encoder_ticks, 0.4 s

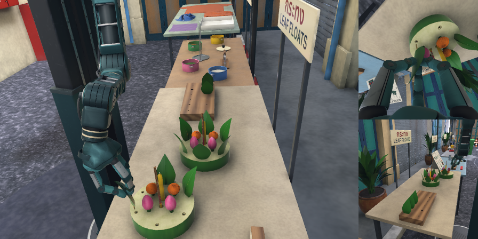R joints 61 10 91 -15 -81 -101, 310 -355 133, 44 4 -90, 62 71 34, 5, tips 0 -14 152, 9 5 151, -7 4 152. Torso joints 839. Base. Camera 690 -760 629, -40 77 -50, 90 42 -8
2745,2166,3087,1876,1121,896,5,0,-14,152,9,5,151,-7,4,152,839,0,0,2048

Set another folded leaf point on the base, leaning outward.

2750,2175,3041,1883,1147,896,0,0,-4,147,8,-1,150,-3,-4,148,839,0,0,2048
